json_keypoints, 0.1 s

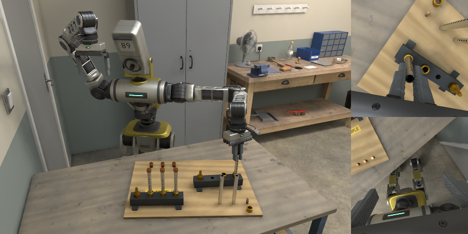R 324 -108 473, 0 0 -100, 0 -100 0, 110. L 403 513 154, 11 8 -99, 56 -83 0, 13. Base. Camera 1322 394 770, -89 -14 -43, -15 99 -1
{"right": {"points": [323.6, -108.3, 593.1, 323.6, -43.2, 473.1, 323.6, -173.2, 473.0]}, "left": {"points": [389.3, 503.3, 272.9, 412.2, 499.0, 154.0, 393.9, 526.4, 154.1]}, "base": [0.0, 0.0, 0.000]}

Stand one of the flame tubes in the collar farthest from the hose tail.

{"right": {"points": [323.7, -108.2, 593.0, 323.7, -43.1, 473.0, 323.8, -173.1, 473.0]}, "left": {"points": [389.3, 503.4, 272.7, 416.3, 492.8, 153.8, 389.8, 532.6, 153.9]}}
